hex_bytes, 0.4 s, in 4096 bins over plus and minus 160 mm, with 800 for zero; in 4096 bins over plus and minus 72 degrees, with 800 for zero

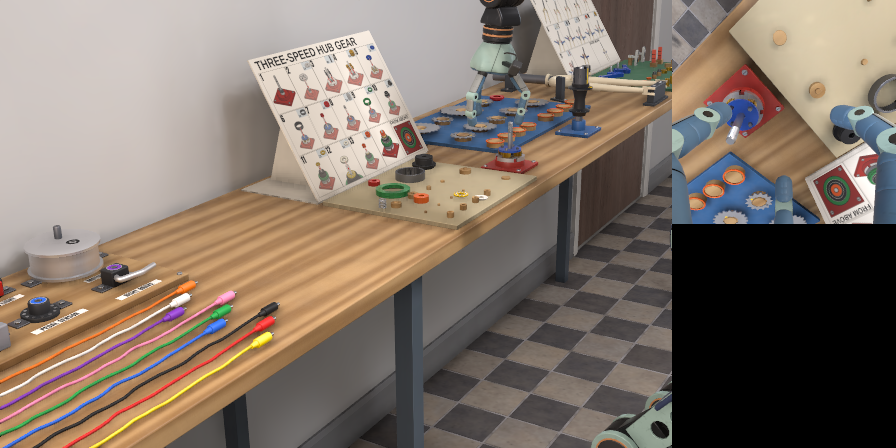R 293 432 1866, -9 100 2, -97 -9 23, 94, tips 0 -60 147, 47 27 147, -45 26 147. Base. Camera 551, -1 33 94, 100 4 0

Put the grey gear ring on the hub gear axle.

9C6AA88D383B7FB82E7BC8008818007BB7D380081F7F1800800800800
